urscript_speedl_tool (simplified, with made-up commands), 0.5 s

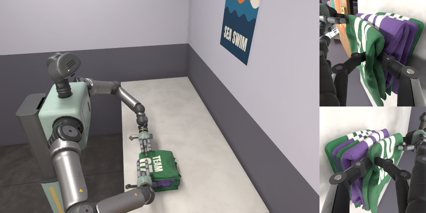R -102 1014 855, -13 50 86, -8 -87 49, 3, tips 0 -12 146, 23 84 143, 0 9 148, -23 88 140. L -96 1014 1032, 14 50 -86, -6 87 49, 7, tips 0 15 144, 23 -78 145, 0 -10 146, -23 -85 142. Base. Camera 1939, -1 54 84, 100 1 0

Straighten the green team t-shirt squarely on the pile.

right: speedl(in_tool([0.005, -0.004, 0.004, 0.00, 0.00, 0.00]), a=5)
right: rq_move(255)
right: set_thumb([0.000, 0.000, 0.000])
right: set_index([0.000, 0.000, 0.000])
right: set_middle([0.000, 0.000, 0.000])
right: set_ring([0.000, 0.000, 0.000])
left: speedl(in_tool([0.003, 0.007, 0.003, 0.00, 0.00, 0.00]), a=5)
left: rq_move(255)
left: set_thumb([0.000, 0.000, 0.000])
left: set_index([0.000, 0.000, 0.000])
left: set_middle([0.000, 0.000, 0.000])
left: set_ring([0.000, 0.000, 0.000])
set_base([0.000, 0.000, 0.000])
